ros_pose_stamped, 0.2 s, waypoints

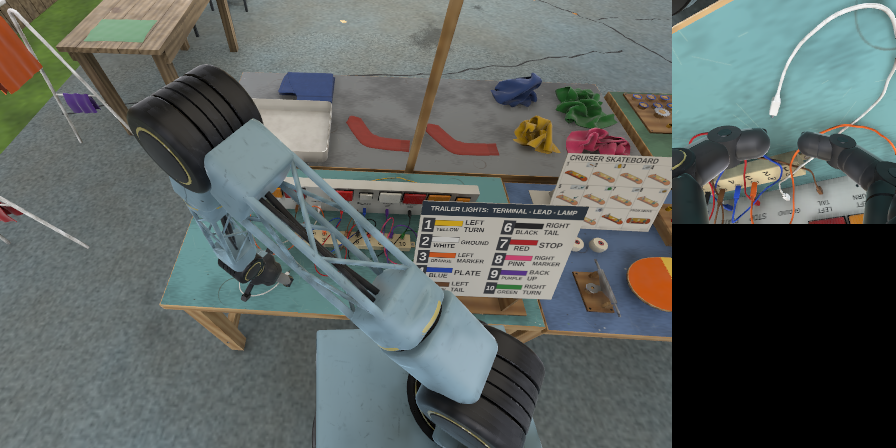R 464 394 940, 32 -13 -94, 50 86 6, 23, tips 0 -24 158, 30 125 157, 0 22 160, -30 124 158. Base. Head -2 57. Camera 10 203 1912, 55 -2 -83, -3 -100 0
pose: {position: {x: 0.4636, y: 0.3935, z: 0.9398}, orientation: {x: 0.260, y: 0.949, z: -0.018, w: 0.176}}
gripper: {position: 0.0233}
thumb: {thumb_x: 0.0000, thumb_y: -0.0245, thumb_z: 0.1581}
index: {index_x: 0.0303, index_y: 0.1248, index_z: 0.1569}
middle: {middle_x: 0.0000, middle_y: 0.0221, middle_z: 0.1602}
ring: {ring_x: -0.0303, ring_y: 0.1239, ring_z: 0.1578}
base: {forward: 0.0000, left: 0.0000, turn_left: 0.000}
head: {pan: -0.027, tilt: 0.988}

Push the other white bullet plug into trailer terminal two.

pose: {position: {x: 0.4636, y: 0.3935, z: 0.8798}, orientation: {x: 0.260, y: 0.949, z: -0.020, w: 0.175}}
gripper: {position: 0.0243}
thumb: {thumb_x: 0.0000, thumb_y: -0.0250, thumb_z: 0.1583}
index: {index_x: 0.0303, index_y: 0.1248, index_z: 0.1570}
middle: {middle_x: 0.0000, middle_y: 0.0220, middle_z: 0.1603}
ring: {ring_x: -0.0303, ring_y: 0.1243, ring_z: 0.1571}
base: {forward: 0.0000, left: 0.0001, turn_left: 0.000}
head: {pan: -0.029, tilt: 0.987}
